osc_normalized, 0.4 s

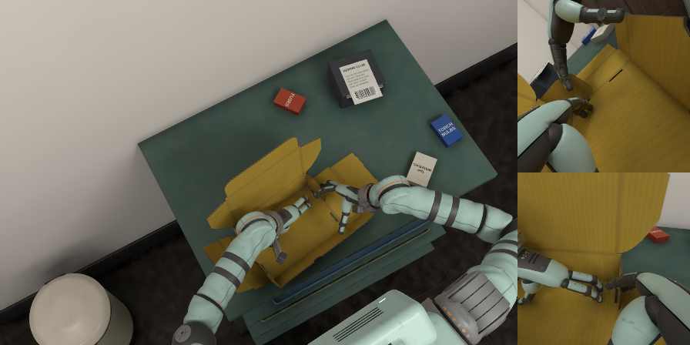R 421 -201 838, -7 68 -73, 96 -15 -23, 81, tips 12 -20 98, 21 96 100, -1 112 94. L 466 -117 777, 1 -2 -100, -24 97 -2, 81, tips 13 31 89, 18 -110 89, 2 -110 90. Base. Camera 37 166 2469, 33 -16 -93, -56 -82 -5

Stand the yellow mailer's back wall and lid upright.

[-0.010, 0.003, -0.021, 0.020, 0.127, 0.001, -1.00, 0.000, 0.000, 0.000, 0.006, -0.029, 0.017, -0.002, 0.018, -0.007, 0.000, 0.000, 0.000, 0.000, 0.000, 0.000, -1.00, 0.007, 0.001, 0.004, 0.000, 0.000, 0.000, 0.004, -0.006, 0.000, 0.000, 0.000, 0.000]
